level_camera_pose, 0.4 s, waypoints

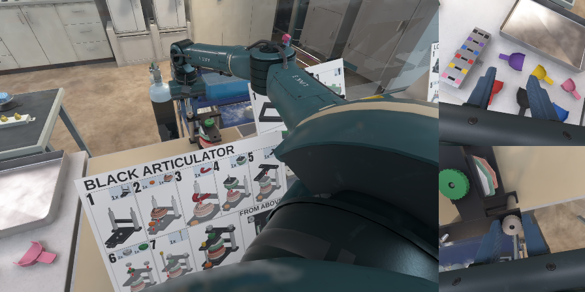R -104 430 625, -1 100 -1, -95 -1 -32, 28. L -641 278 -38, -39 71 59, 83 0 56, 43. Base. Head -49 43. Camera 1418, 0 69 73, 100 0 0
R474607406499600499405499468028 L340570241461571559583500556043 B500500500 E500500

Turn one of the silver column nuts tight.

R474607406499600499404499471019 E501500
